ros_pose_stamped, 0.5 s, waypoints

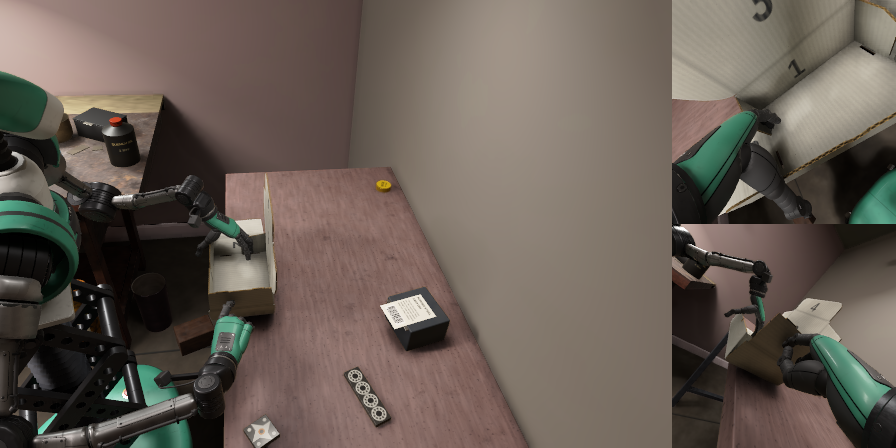R 370 -291 934, 40 54 -74, 37 64 67, 0, tips 33 78 94, 29 108 122, 5 40 64, -10 38 58, -22 37 55. L 439 13 885, -19 -1 -98, -93 31 18, 96, tips 17 21 118, 21 -115 119, 4 -115 120, -12 -115 116, -28 -113 96. Base. Camera 202 -972 1805, 40 67 -63, 88 -48 6
right_pose: {position: {x: 0.3702, y: -0.2911, z: 0.9341}, orientation: {x: 0.256, y: 0.898, z: 0.335, w: 0.127}}
right_gripper: {position: 0.0000}
right_thumb: {thumb_x: 0.0326, thumb_y: 0.0780, thumb_z: 0.0943}
right_index: {index_x: 0.0286, index_y: 0.1085, index_z: 0.1217}
right_middle: {middle_x: 0.0052, middle_y: 0.0401, middle_z: 0.0641}
right_ring: {ring_x: -0.0097, ring_y: 0.0375, ring_z: 0.0584}
right_little: {little_x: -0.0220, little_y: 0.0371, little_z: 0.0546}
left_pose: {position: {x: 0.4385, y: 0.0133, z: 0.8853}, orientation: {x: 0.586, y: -0.805, z: -0.054, w: 0.079}}
left_gripper: {position: 0.0960}
left_thumb: {thumb_x: 0.0172, thumb_y: 0.0211, thumb_z: 0.1178}
left_index: {index_x: 0.0212, index_y: -0.1146, index_z: 0.1192}
left_middle: {middle_x: 0.0038, middle_y: -0.1153, middle_z: 0.1201}
left_ring: {ring_x: -0.0122, ring_y: -0.1155, ring_z: 0.1163}
left_little: {little_x: -0.0282, little_y: -0.1128, little_z: 0.0959}
base: {forward: 0.0000, left: 0.0000, turn_left: 0.000}

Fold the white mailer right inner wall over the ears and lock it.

right_pose: {position: {x: 0.4138, y: -0.2554, z: 0.9457}, orientation: {x: 0.182, y: 0.913, z: 0.338, w: 0.136}}
right_thumb: {thumb_x: 0.0323, thumb_y: 0.0781, thumb_z: 0.0944}
right_index: {index_x: 0.0284, index_y: 0.1110, index_z: 0.1210}
right_middle: {middle_x: 0.0051, middle_y: 0.0403, middle_z: 0.0649}
right_ring: {ring_x: -0.0097, ring_y: 0.0376, ring_z: 0.0583}
right_little: {little_x: -0.0220, little_y: 0.0376, little_z: 0.0553}
left_pose: {position: {x: 0.4344, y: 0.0143, z: 0.8685}, orientation: {x: 0.584, y: -0.802, z: -0.070, w: 0.104}}
left_thumb: {thumb_x: 0.0185, thumb_y: 0.0210, thumb_z: 0.1178}
left_index: {index_x: 0.0212, index_y: -0.1147, index_z: 0.1195}
left_middle: {middle_x: -0.0010, middle_y: -0.1112, middle_z: 0.1223}
left_ring: {ring_x: -0.0024, ring_y: -0.1100, ring_z: 0.1173}
left_little: {little_x: -0.0280, little_y: -0.1134, little_z: 0.0965}
base: {forward: 0.0001, left: 0.0000, turn_left: 0.000}
